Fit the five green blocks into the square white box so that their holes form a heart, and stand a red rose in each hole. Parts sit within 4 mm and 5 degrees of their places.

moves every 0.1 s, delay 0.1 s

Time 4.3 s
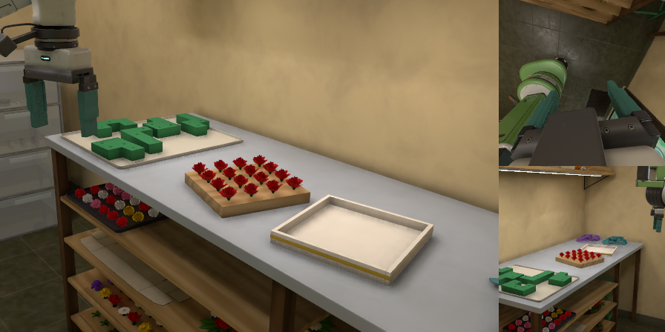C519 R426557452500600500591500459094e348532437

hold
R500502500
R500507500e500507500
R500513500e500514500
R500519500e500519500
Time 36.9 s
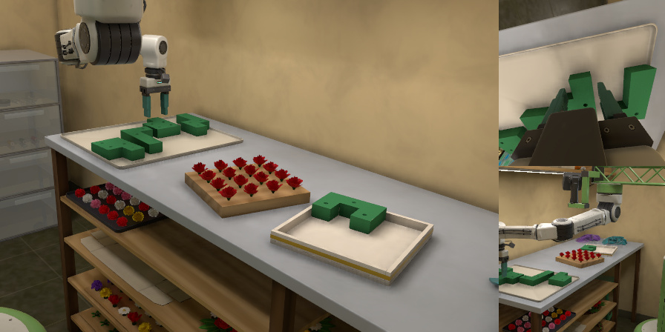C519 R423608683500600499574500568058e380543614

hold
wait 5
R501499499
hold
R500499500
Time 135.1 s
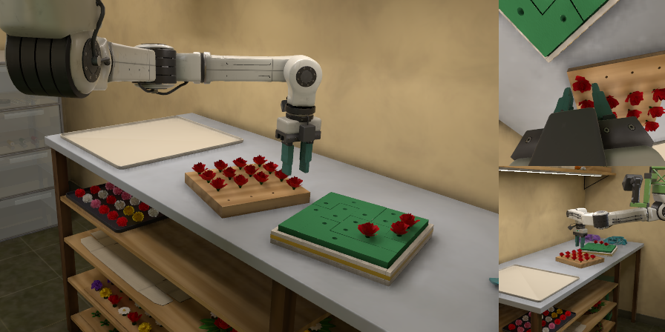C519 R531602536500600500411500454038e449542534

R500517500500500500497
R500519500
R500514499
R500508499
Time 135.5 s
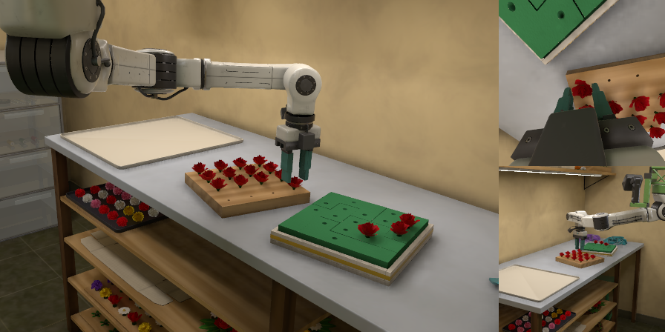C519 R531608536500600500411500454038e449546533

R500502500500500500497
hold
R500499500500500500497
hold
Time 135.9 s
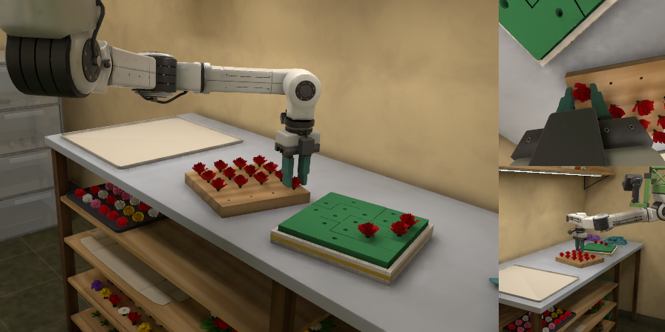C519 R531610536500600500411500454032e449547533

R500500500500500500497
hold
hold
R500494500500500500496
R500487500500500500509
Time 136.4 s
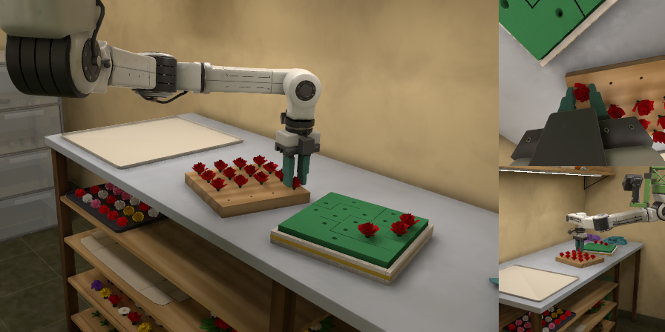C519 R531610536500600500411500454028e449546533

R499479500e499487503
R500475498e500484503
R506469490500498500500e506483501
R512468480500495500500e512483499
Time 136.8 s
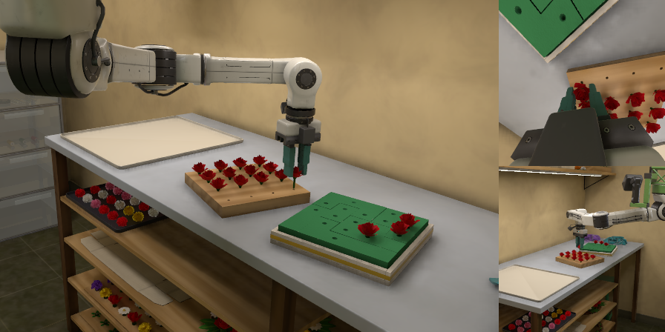C519 R532600535500600500411500454028e450540534

R519476468500493500500
R525488459500491500500
R528496454500489500500
R528499454500489500500e534501485
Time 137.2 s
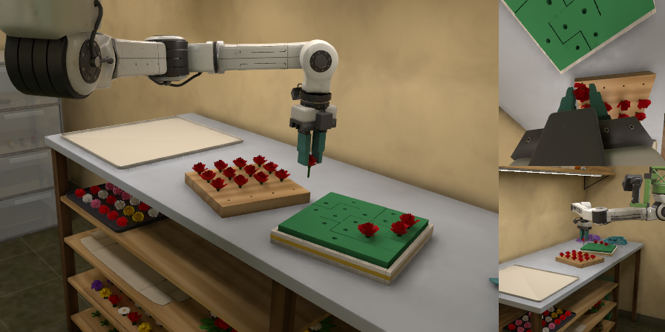C519 R541592521500600500417500444028e461538531

R528500455500489500500e535499483
R528500455500489500500e535499481
R527500454499489500500e535499479
R527500454499490499500
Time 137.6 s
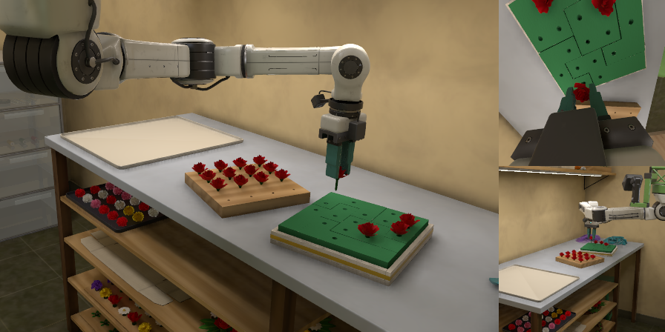C519 R554592502500600500428500431028e477537523

R528501455500490499500
R526503457500490500500
R518509470500493500500
R510513484500496499500
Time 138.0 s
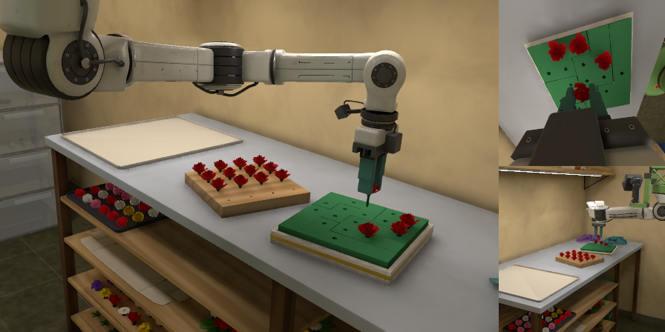C519 R566593483500600500439500421028e490539513

R504511493
R502506496500499500500
hold
R500501500
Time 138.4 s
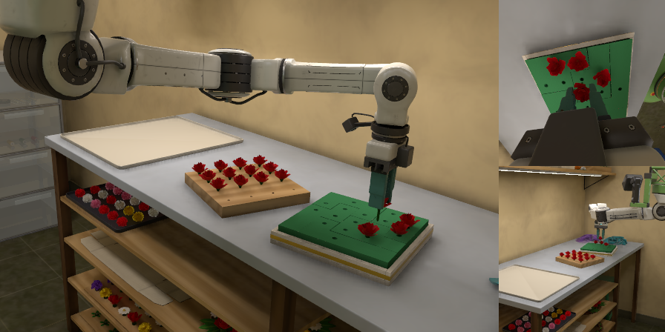C519 R568597480500600500441500419028e491541511

hold
hold
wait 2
R499504500
R499508500
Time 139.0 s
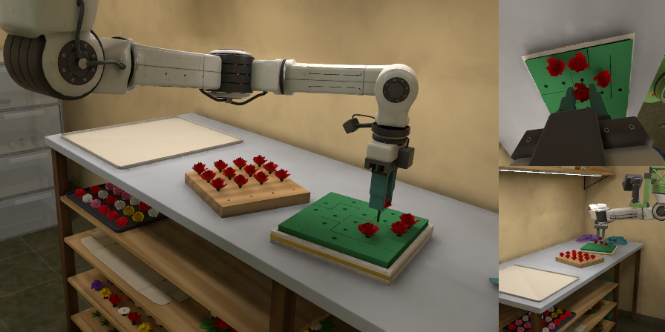C519 R568597480500600500441500419028e491541511

R499511499
R500512499
R500514500e500504499
R500514500
